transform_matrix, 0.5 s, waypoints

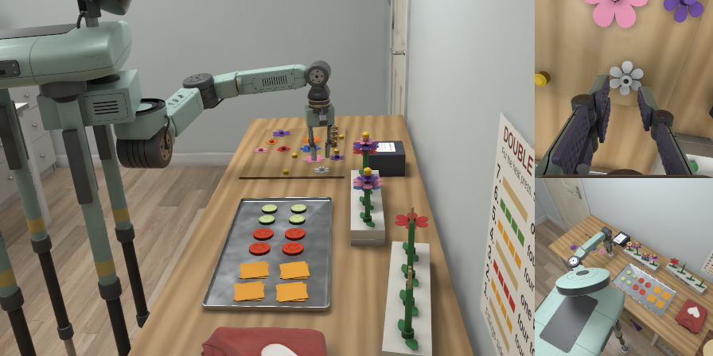R 718 241 872, -1 0 -100, 100 -6 -1, 30. Base. Camera 417 -1302 1479, 8 91 -40, 99 -11 -7
matrix: 0.062 0.998 -0.009 0.718 0.998 -0.063 -0.003 0.241 -0.003 -0.009 -1.000 0.872; gripper: 0.030
base: 0.000 0.000 0.000

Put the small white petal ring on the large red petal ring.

matrix: 0.061 0.998 0.002 0.721 0.998 -0.061 -0.001 0.243 -0.001 0.002 -1.000 0.830
